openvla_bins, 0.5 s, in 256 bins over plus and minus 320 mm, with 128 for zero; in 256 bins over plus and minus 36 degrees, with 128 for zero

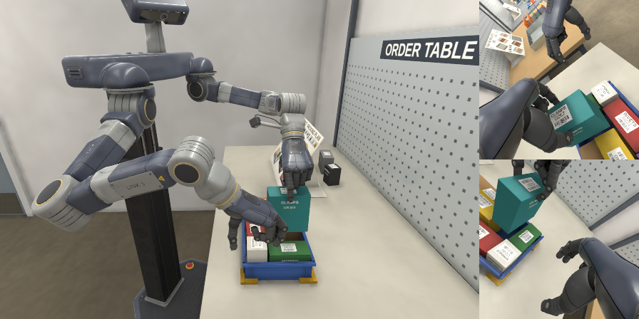R 33 176 549, 2 92 40, 98 -9 16, 76, tips 15 1 125, 24 92 126, 6 92 126, -10 40 66, -22 39 59. L 131 85 687, 2 92 40, 1 -40 92, 31, tips 15 -16 124, 14 -78 125, 6 -45 63, -10 -43 56, -22 -42 51. Base. Camera 1421, -2 -92 -40

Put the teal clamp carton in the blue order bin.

128 128 128 128 128 128 200 128 128 128 128 128 128 128 128 128 128 128 128 128 128 128 128 144 135 128 128 128 41 127 128 128 128 128 128 128 128 128 128 128 128 128 128 128 128 128 128
